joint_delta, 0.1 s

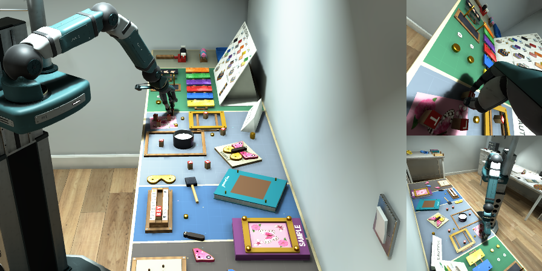R joints -86 73 74 -5 -21, 103 678 29, 21 4 -98, -22 98 0, 6, tips 15 31 124, 16 59 125, 7 44 72. Torso joints 761. Base. Camera 1319 -933 1017, -48 73 -48, 83 55 1

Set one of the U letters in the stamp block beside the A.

R500493506501498497t500502500i501498500m500500500 B500500500
